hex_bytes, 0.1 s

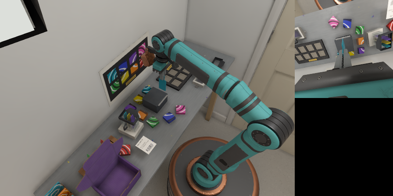R 36 801 806, -1 100 0, -58 -1 -81, 2. Base. Camera 1073, -4 77 64, 100 5 0

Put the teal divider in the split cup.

8526CD81A800800800FFB800800800
